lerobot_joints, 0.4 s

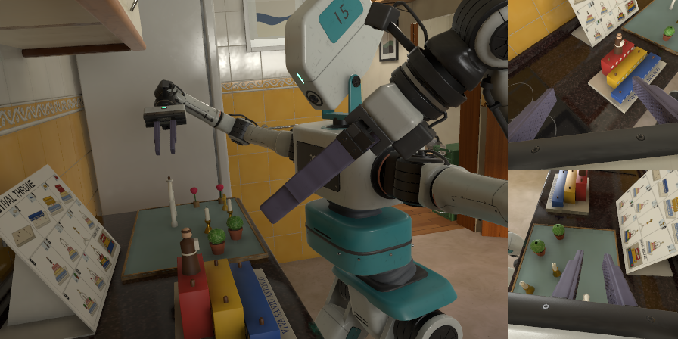R joints 105 75 -71 75 -46 101 -55, 448 -367 258, 21 74 -64, 96 -26 0, 32. L joints 97 84 -45 82 -58 103 -33, 411 437 311, 50 -59 -64, -76 -64 0, 128. Torso joints 302. Base. Camera 626 870 450, -34 -92 -22, -93 36 -8
{"right_j1.pos": 105.4, "right_j2.pos": 74.8, "right_j3.pos": -71.2, "right_j4.pos": 74.9, "right_j5.pos": -45.8, "right_j6.pos": 100.8, "right_j7.pos": -55.4, "right_grip.pos": 25, "left_j1.pos": 96.5, "left_j2.pos": 84.0, "left_j3.pos": -44.9, "left_j4.pos": 81.8, "left_j5.pos": -58.3, "left_j6.pos": 103.1, "left_j7.pos": -32.5, "left_grip.pos": 100, "t1.pos": 301.6, "forward.pos": 0.0, "left.pos": 0.0, "turn_left.pos": 0.0}

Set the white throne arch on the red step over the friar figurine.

{"right_j1.pos": 104.2, "right_j2.pos": 72.5, "right_j3.pos": -70.5, "right_j4.pos": 56.1, "right_j5.pos": -49.6, "right_j6.pos": 114.6, "right_j7.pos": -71.0, "right_grip.pos": 25, "left_j1.pos": 96.5, "left_j2.pos": 84.0, "left_j3.pos": -44.9, "left_j4.pos": 81.8, "left_j5.pos": -58.3, "left_j6.pos": 103.2, "left_j7.pos": -32.6, "left_grip.pos": 100, "t1.pos": 301.5, "forward.pos": 0.1, "left.pos": 0.0, "turn_left.pos": 0.0}
